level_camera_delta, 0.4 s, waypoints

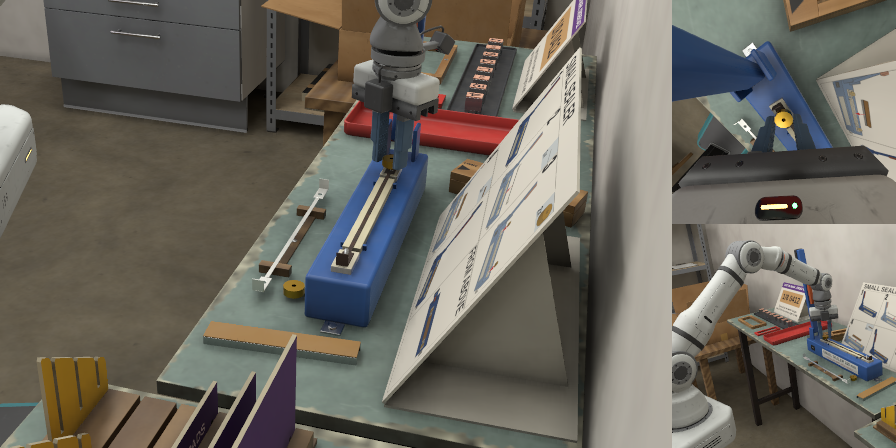R 93 502 1134, -1 100 0, 74 1 -67, 26. Base. Camera 592, 2 47 88, 100 -4 0

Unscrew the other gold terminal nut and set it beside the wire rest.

R504501500501382499495 B500500500
